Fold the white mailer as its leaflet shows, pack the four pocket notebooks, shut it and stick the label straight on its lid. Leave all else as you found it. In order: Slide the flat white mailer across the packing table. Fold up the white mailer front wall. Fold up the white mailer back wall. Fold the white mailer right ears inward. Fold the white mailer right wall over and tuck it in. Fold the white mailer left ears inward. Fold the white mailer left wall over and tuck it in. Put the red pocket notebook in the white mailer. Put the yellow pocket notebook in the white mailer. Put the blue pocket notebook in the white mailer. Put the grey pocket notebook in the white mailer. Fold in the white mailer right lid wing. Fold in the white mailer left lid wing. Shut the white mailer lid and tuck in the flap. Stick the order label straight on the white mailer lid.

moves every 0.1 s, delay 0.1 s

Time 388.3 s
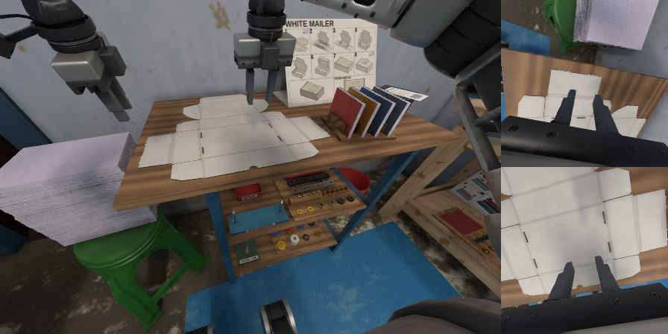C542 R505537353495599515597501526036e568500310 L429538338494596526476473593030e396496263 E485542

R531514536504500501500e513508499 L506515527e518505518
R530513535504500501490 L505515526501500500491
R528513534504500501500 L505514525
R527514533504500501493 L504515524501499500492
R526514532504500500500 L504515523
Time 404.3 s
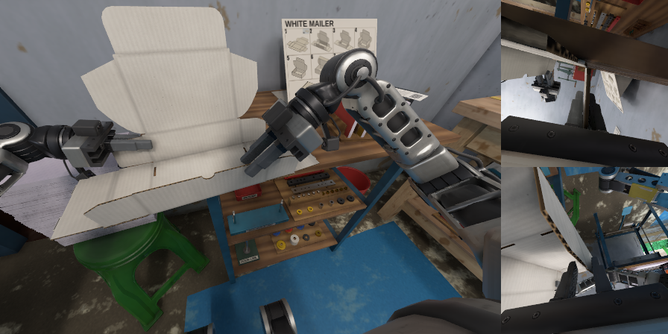C542 R494551307432571481527500404025e590556300 L441551329595518526473500596007e381557245 E485542

R463504511
R464507510
R467508507
R469509504 L502500499501501499495
R475509502
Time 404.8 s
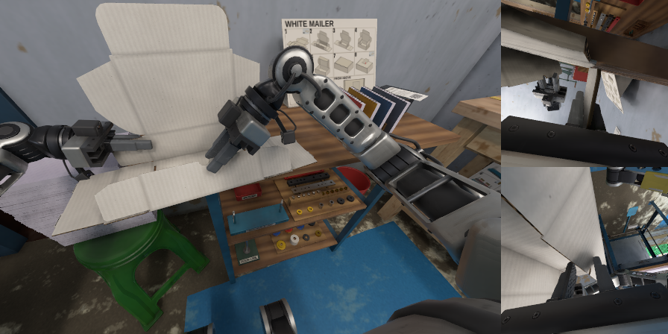C542 R476553312434573481526499403031e571554310 L441551329595518526473500596006e381557245 E485542

R483508501501500501500
R490506502
R494506503
R496506503
R496506503
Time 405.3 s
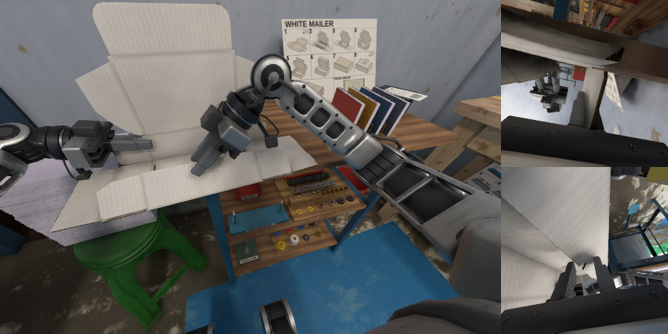C542 R469555312433572481527499404031e565555311 L441551329595518527473499596003e381557245 E485542

R496506502 L503500499499502500500
R496504501501501500503
R498498496
R501492489501501500506
R506487481 L502500498
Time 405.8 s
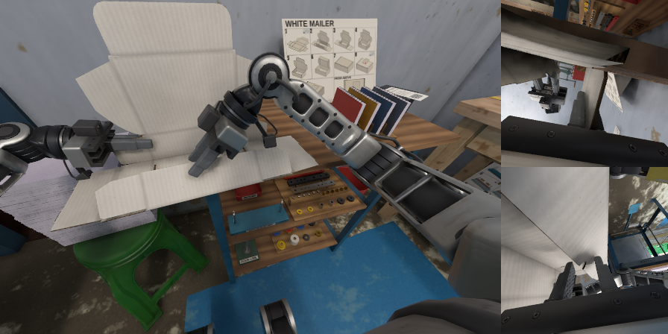C542 R468554310434572481526499403041e564554311 L441551329595518527473500596003e381557244 E485542

R510488476501500501503
R514493475 L500501499500501500500
R519496477
R525486487
R531475497
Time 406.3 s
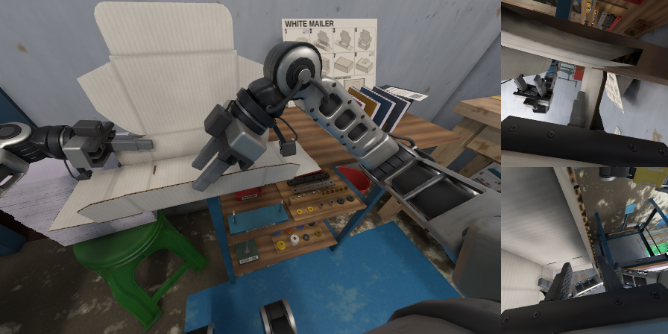C542 R476549298433572482526500403044e569553311 L442551329595518526474500597003e381557245 E485542

R541475502
R545483503e534495488
R530492502e522500490
R510498501
hold
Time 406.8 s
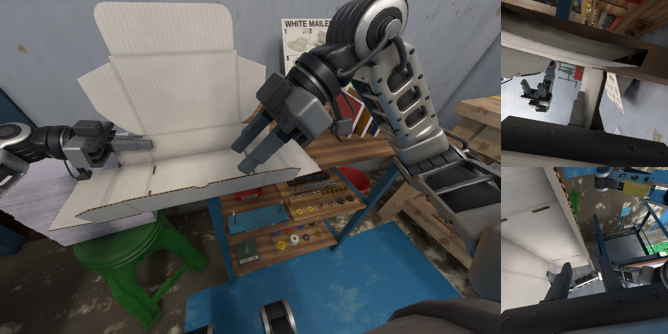C542 R493540299433572482526500403044e583550307 L442551329595518526474500597003e381558245 E485542

hold
R520502495501500502482 L500500500
R540504490503499506466
R546506489503499508500
R542507491503499507491e557500445
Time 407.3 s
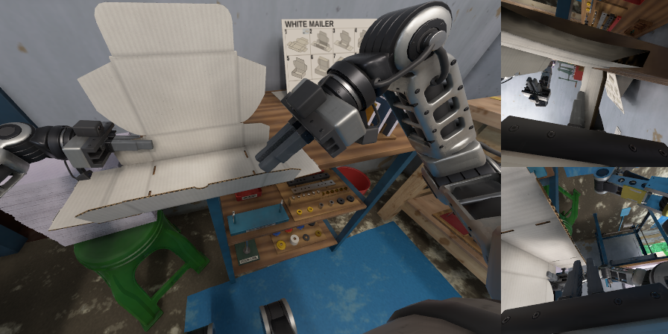C542 R504541297429568484526505404009e593552300 L442551329595518526474500597003e381557245 E485542

R532509493503498506500e549490446
R521511496503498506500e534491454
R515513498503498506500e517507465
R514514498503498506500e501529474
R513520501504498508500e490548472
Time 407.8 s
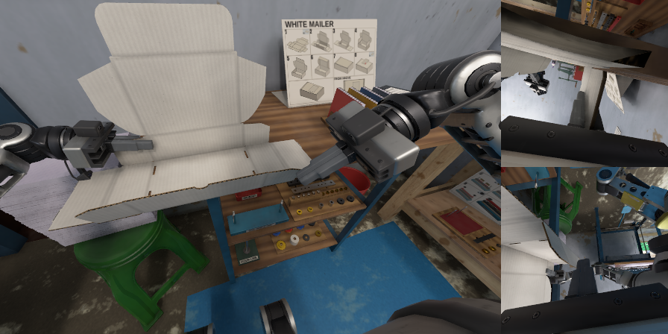C542 R519547294421560485528514405000e615551274 L442551329595518526474500597003e381557245 E485542

R511529504505498510500
R502532508504498508500
R491528511502499505500
R489516518503499501500
R493504526504498499500
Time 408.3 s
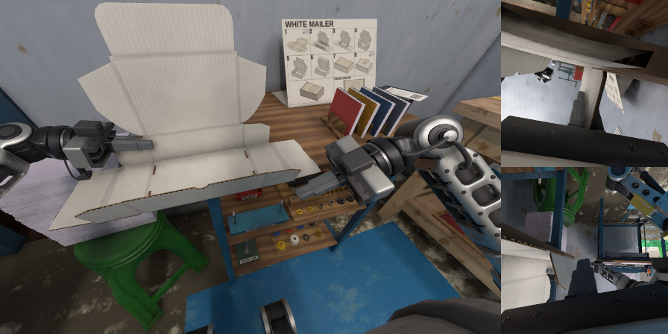C542 R519561298414549486528524407000e608573260 L442552329595518526474501597003e381557245 E485542

R494494531508496496500
R493489531513494494500
R489489525516492489500
R486491519517490485500e478481548
R482492515516488482500e468482551
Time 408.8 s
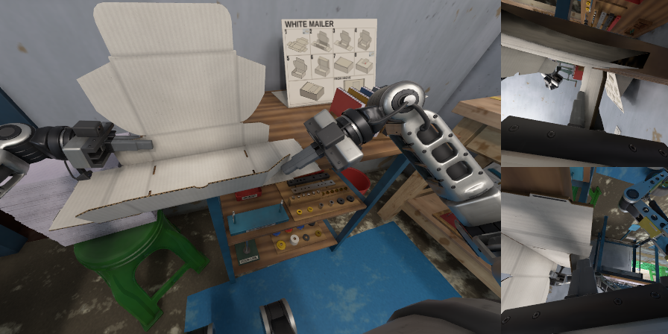C542 R515557313423563489543538418000e604566280 L441551329595517526474500596003e381558245 E485542

R477493511514485480500e457480553
R473494506513482480500e453474549
R471496499513480480500e458464541
R472499492513479481500e463457533
R474502485513478482500e468457525
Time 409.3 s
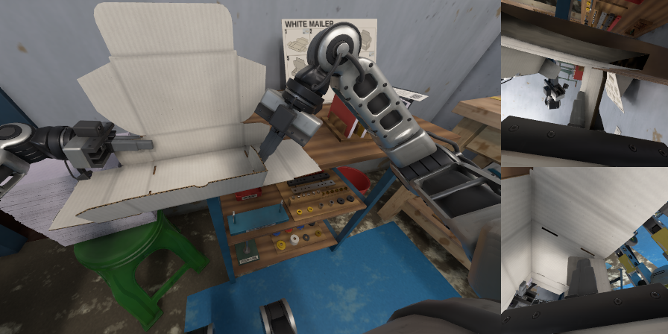C542 R501555316457590488580532449000e582552306 L442551329595517526474500597003e381558245 E485542

R479505478512479484500e470459518
R485508473510480485500e474464512 Le499498499
R491509474507483488500e477472507
R496505485504491494500
R502499502501494500500e504492500
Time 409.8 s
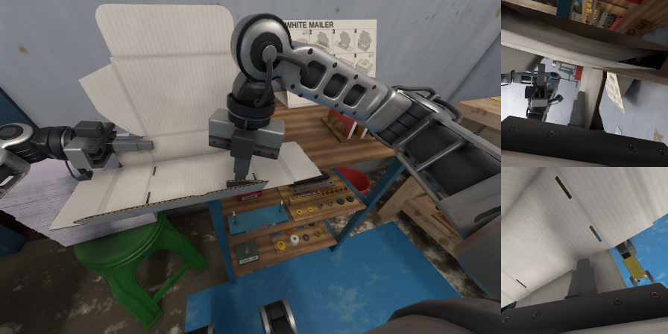C542 R492559304487599496598513486000e567532316 L442552329595518525475500597003e381558245 E485542

R509490522500488505500e521491496
R515485535501481510500e530497492
R518490539502477515500e536509488
R520494540501479520500
R522489540498486524500
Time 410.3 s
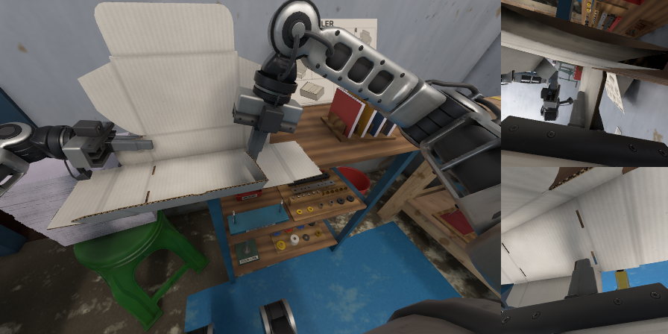C542 R499553319471595492594530516000e578530312 L442551329595518525474500597003e381557245 E485542

R523483539496493526500
R523478539495498525500
R518479541495499521500
R505486545496500514500
R493497544498500507500
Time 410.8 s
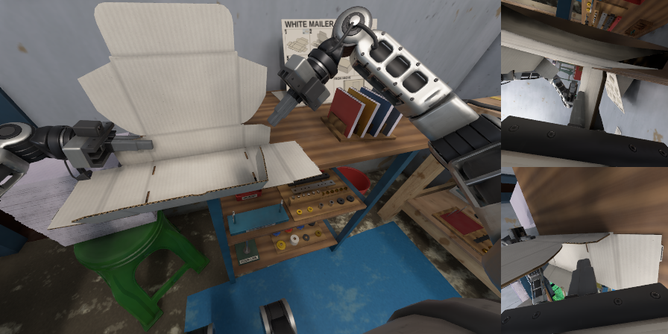C542 R510544341434573481570568520000e591537305 L442551329595518525474500597003e381557245 E485542

R486511536500500501500
R484525524501500497500
R485535510
R491534496503500497500
R503523483506500498500
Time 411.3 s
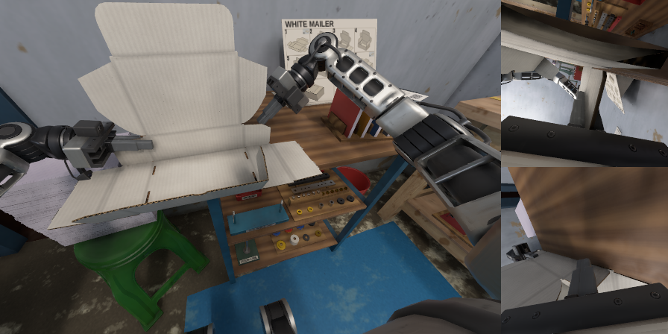C542 R504554354433572481569569520000e580540311 L442551329595518525474501597003e381557245 E485542

R511511475508501500500
R509503470511501501500
R502500468513500500500
R493500468513500498500
R484500471513501496500
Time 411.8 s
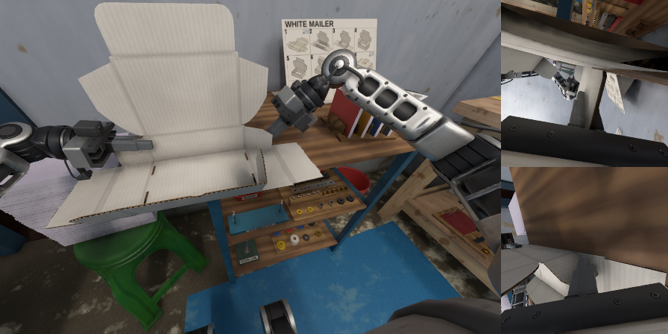C542 R506559340434575497571563532000e594544301 L442551329595518525475500597003e381557245 E485542

R477501476513502493500
R472500484512503491500
R468500495511504490500
R467500505511504491500
R469500515509504492500
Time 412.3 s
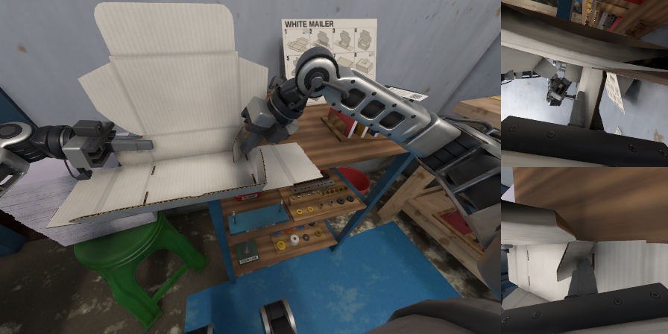C542 R492559332447583519581543540000e588542306 L442551329595518525475501597003e381557245 E485542

R476500518507503494500
R487500510
hold
hold
hold
R516500489499500500500
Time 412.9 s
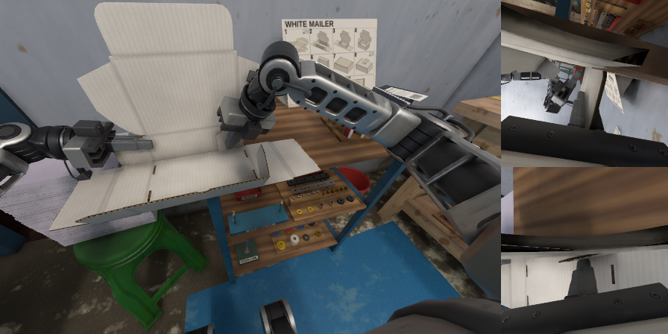C542 R484559337454584527585534541000e576539312 L442551329595518526474500596003e381557245 E485542

R530500478497501501500
R531497482491506506500
R524495492484511512500
R520494497479514515500
R518494498477515516514
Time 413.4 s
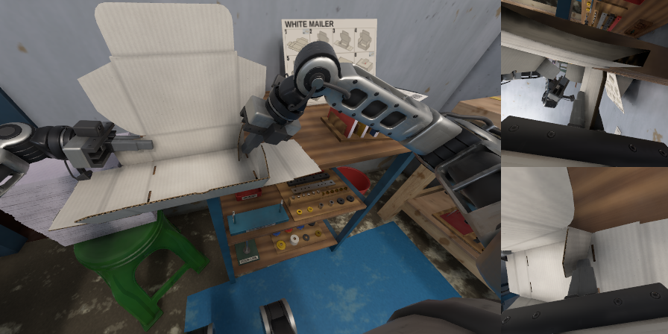C542 R496557330448583521584546528000e589541305 L442551329595518526474500597003e381557245 E485542

R518495494476516515507
R519497490475517512500
R521498487474517510500
R522499484473517509516
R523500482473517508500
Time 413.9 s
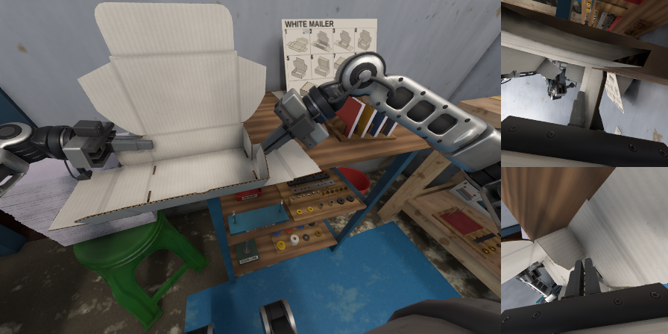C542 R506555326431572504570568475004e604543293 L442551329595518526474500597003e381557245 E485542

R523500481473516506508
R523501481473516506500
R524502480473517506509
R524502479473516506500
R524502480473516506510
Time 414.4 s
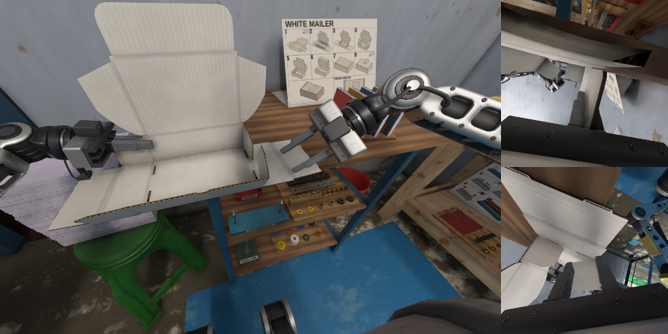C542 R519555315421561493544549425037e618535274 L442551329595518526474500597003e381557245 E485542

R524504480472516506500
R523508479473516507513
R520517481478514508500
R517525485483511508510
R510530492490506508500
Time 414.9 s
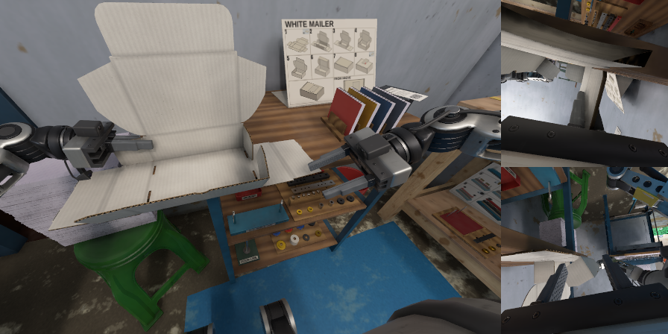C542 R532560304412546492513508401060e623516254 L442551329595518526474500597003e381557245 E485542

R503531501496503506500
R497520512499501503500
R494506519500500501500
R495500514
hold
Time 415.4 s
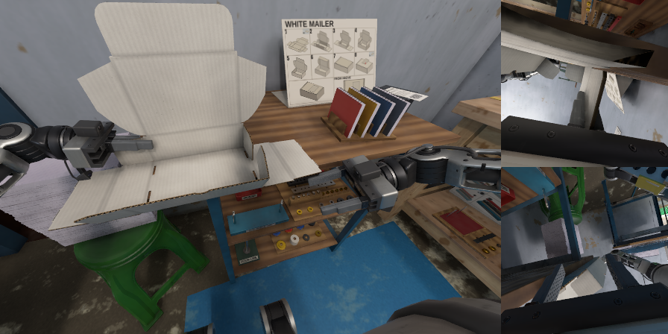C542 R533572307407537494507500400070e623521258 L442551329595518526474500597003e381557245 E485542

R500500501
hold
R500497500500500500504
R501481498501499499500
R500463497502498499514
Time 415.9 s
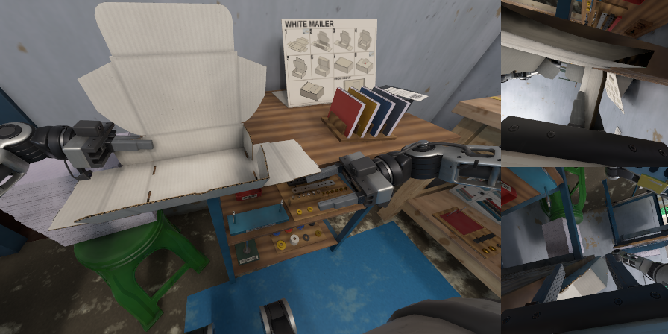C542 R533570308407537494507500400074e623522259 L442551329595518526474500597003e381557245 E485542

R493457496506496500500
R485459497510494503511
R476463498515491505500
R468469498519490506508
R461478500520491506500
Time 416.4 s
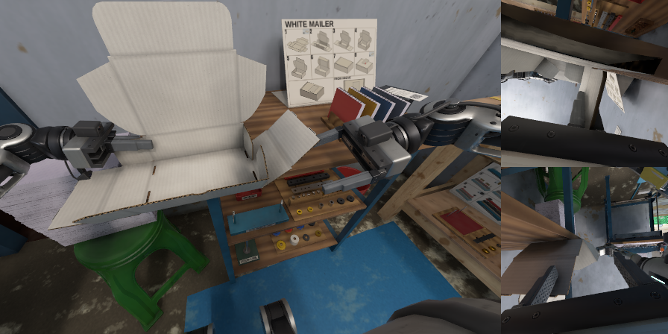C542 R525549307407535490518519404103e623520257 L442551329595517525474500597003e381557245 E485542

R458487501518492505500
R458495501514496504500
R461500501511499503496
R468502505507501501500e485519528
R475502512504502498492e484513527
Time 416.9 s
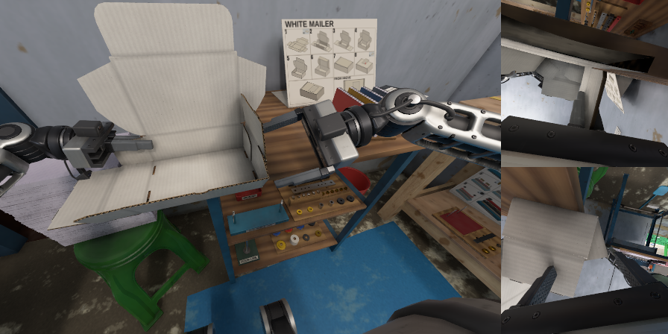C542 R503544307406532491524547415099e618535274 L442551329595518526474500597003e381557245 E485542

R479502518501503495500e482508528
R480504520499504491497e479505530
R481509512496506482500
R482513504494510473500
R487514501493512468500
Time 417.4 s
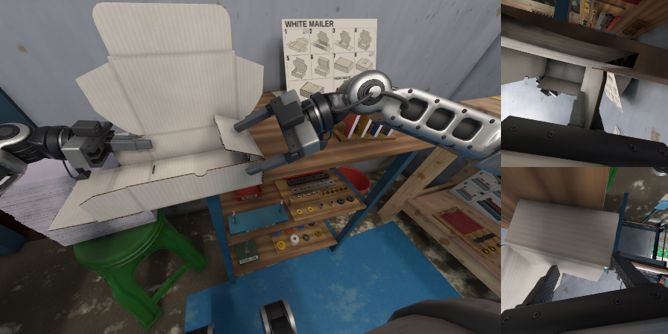C542 R492547314417556499526538411089e604536295 L441551329595518527473500596003e381557244 E485542

R492516500492511465500
R498516499493509463500
R502515497495506463509
R509510491498497467500
R516504485501486474500
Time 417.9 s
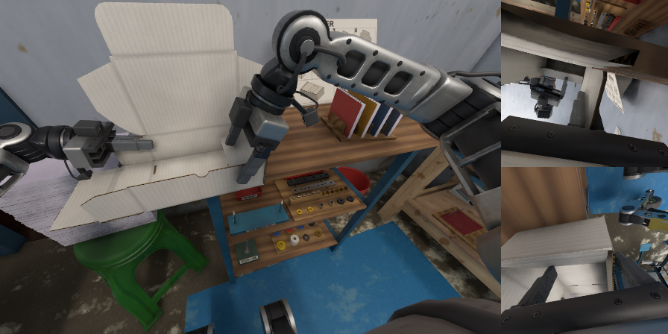C542 R491554312468595499533510406098e578523312 L442551329595518526474500596003e381557245 E485542

R519500489502476480500
R518499498503468484500
R515500506503464489500e493492501
R512501511503463493500e500487498
R510501515504462495500e500489498
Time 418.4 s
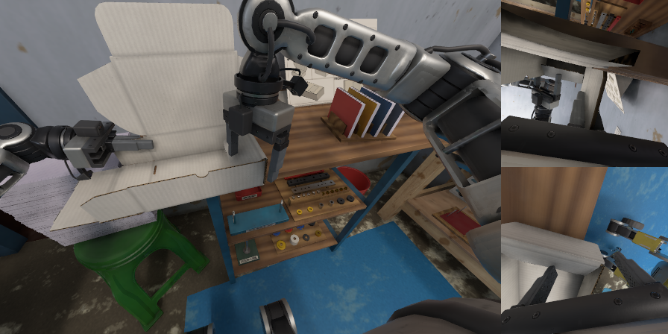C542 R499553311495600496577502436098e571518314 L442551329595518526474500596003e381557245 E485542

R507501518504462497500e501491498
R504501520503462498500e500494499
R500501521502462499489e496500501
R495502520503465500500
R492502519506470500469
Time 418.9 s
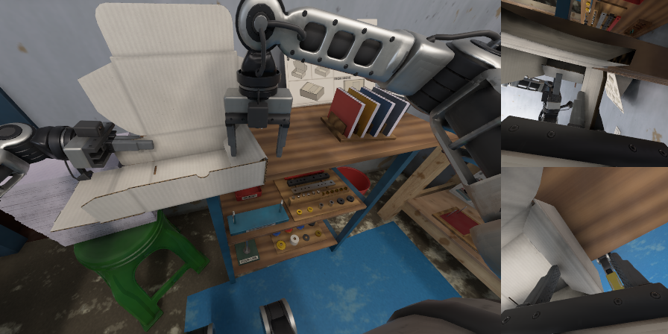C542 R501553322499600501600500509087e571515313 L442551329595518526473500596003e381557245 E485542

R487505517514481502500
R483508515524493505483
R484512514532499508500
R490514514536501510485
R497511510526500508500
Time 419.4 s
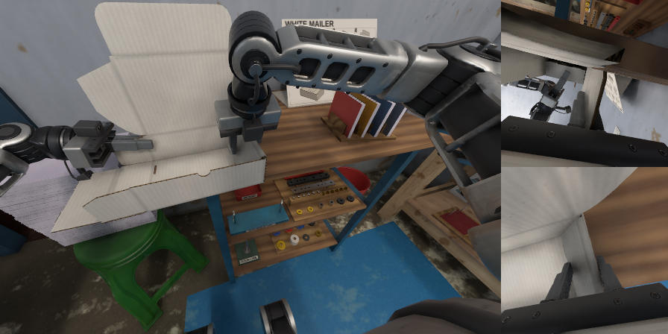C542 R494557331489588546597499526029e572516313 L440551329595518527473500596003e381557244 E485542

R500509503510499504471
R505507502
R507507502
R507506502
R506505502
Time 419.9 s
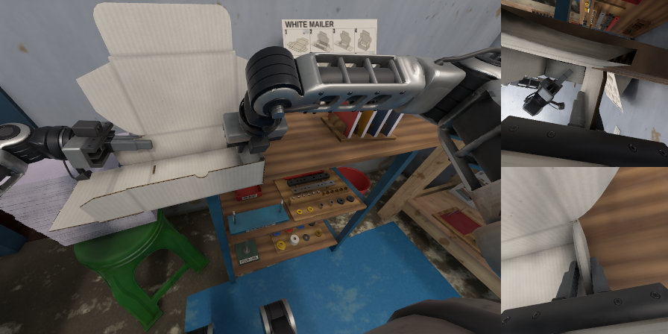C542 R495558332482582554596502528020e576518312 L441551329595518527473500596003e381557245 E485542

R504505502
hold
hold
hold
R500506500499502499497
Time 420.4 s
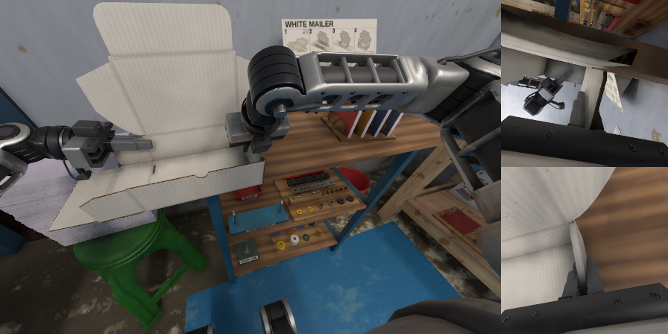C542 R496558333484582554596500528009e577517312 L441551329595518527473500596003e381557245 E485542

R500509500
R500513500
R500519500499502499508
R500525500
R500522500
R500523500
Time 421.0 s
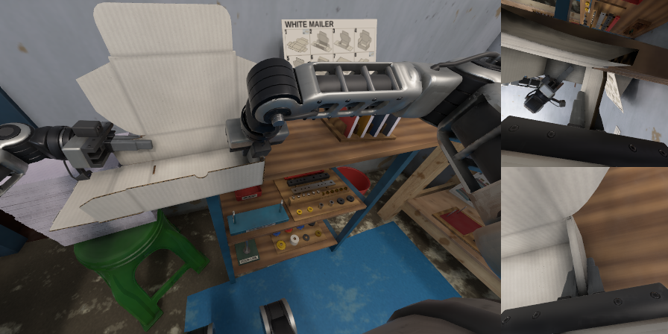C542 R496561333484583554596500528010e577519312 L441551329595518527473500596003e381557245 E485542

R500524501
hold
R499523502
hold
R499522502
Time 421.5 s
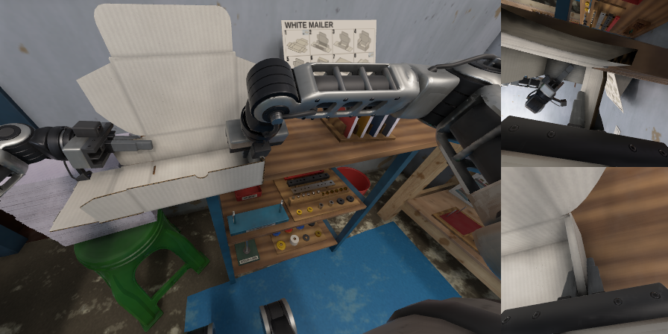C542 R496562333485584551596500528010e576520313 L441552329595518527473500596003e381557245 E485542

R500516502
R500510502
R499504502
R499500502504502501490 L502500500500501500519
R499500502
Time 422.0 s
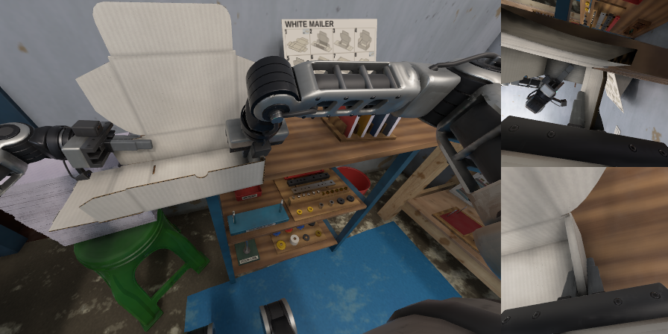C542 R497561332485585551596500528010e576519312 L441551329595518526473500596003e381557245 E485542

hold
hold
R499502501501500500500
hold
hold
L477498495
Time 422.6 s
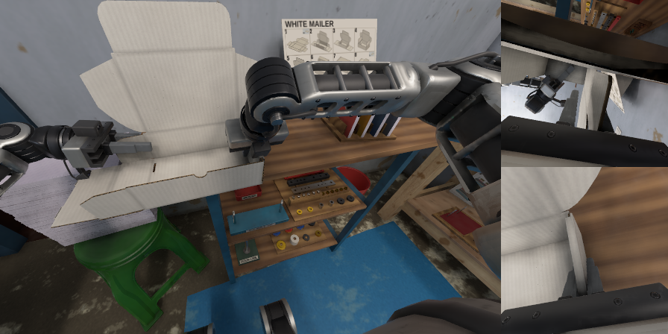C542 R497561332486583553596499527009e576519312 L441551329595518526474500597022e381557245 E485542

L453495489
R500502499 L443494486
R500502497501502501500 L449496488501501502491
R501502495 L469504501507505511500
R501502495 L491513514514509521495
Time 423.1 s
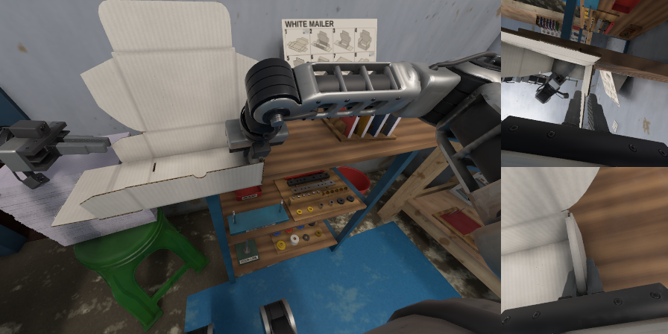C542 R497561332486583554597500526009e576519312 L418549324595520525475497597013e378553240 E485542

L505517519517510526500
L510517517518510527495
L516516512519511526500e503489511
R500502499500500500500 L519513505520511524500e499492503
L511507491522512520500
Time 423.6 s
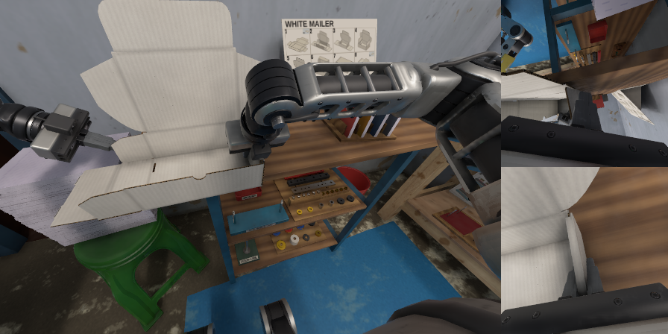C542 R497561331486583554597500525009e576519312 L424558332579558521509456589000e381547251 E485542

L502501479523514516500
L502499475524516516500
R500502499 L507499477524516516500
L511498480523517516500
L514499483522517517500
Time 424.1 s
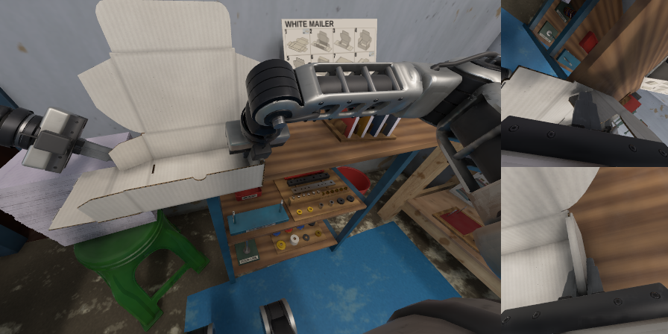C542 R497561331485583554596500527009e576519312 L427558321567569528545432558000e376547241 E485542

L518499487521517518500
L520499490520517519500
L525499495519516521500
L530500501516514521500
L530501510510506519500
